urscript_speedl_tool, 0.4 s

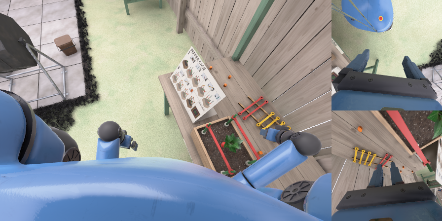R 480 669 211, 13 89 44, -96 0 27, 24. L -198 718 162, 0 100 0, -98 0 19, 94. Base. Camera 1618, 0 90 44, 100 0 0

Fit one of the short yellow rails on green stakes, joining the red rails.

speedl(in_tool([0.000, 0.000, 0.000, 0.00, 0.00, 0.00]), a=5) # right
rq_move(190) # right
speedl(in_tool([0.000, 0.000, 0.000, 0.00, 0.00, 0.00]), a=5) # left
rq_move(0) # left
set_base([0.171, 0.069, 0.000])
